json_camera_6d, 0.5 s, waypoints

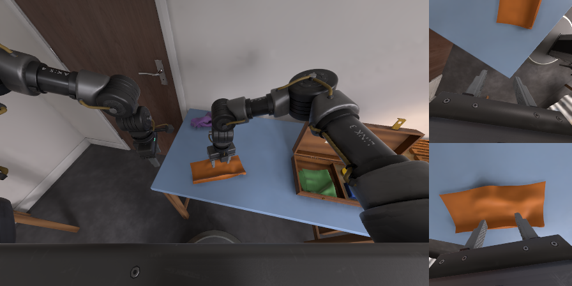R 28 92 671, 0 62 78, 95 -24 19, 61. L -235 58 584, 0 62 78, 17 77 -61, 57. Base. Head 0 52. Camera 646, 0 -62 -78
{"right": {"position": [0.028, 0.092, 0.671], "rotation": [-0.300, -0.746, 0.594, 0.954, -0.237, 0.185], "gripper": 0.061}, "left": {"position": [-0.235, 0.058, 0.584], "rotation": [0.985, -0.137, 0.106, 0.174, 0.772, -0.611], "gripper": 0.057}, "base": [0.000, 0.000, 0.000], "head": [-0.002, 0.901]}

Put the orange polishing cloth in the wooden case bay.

{"right": {"position": [0.012, 0.123, 0.709], "rotation": [-0.185, -0.768, 0.613, 0.983, -0.143, 0.116], "gripper": 0.061}, "left": {"position": [-0.235, 0.058, 0.584], "rotation": [0.985, -0.138, 0.106, 0.174, 0.772, -0.611], "gripper": 0.057}, "base": [0.000, 0.000, 0.000], "head": [0.000, 0.901]}
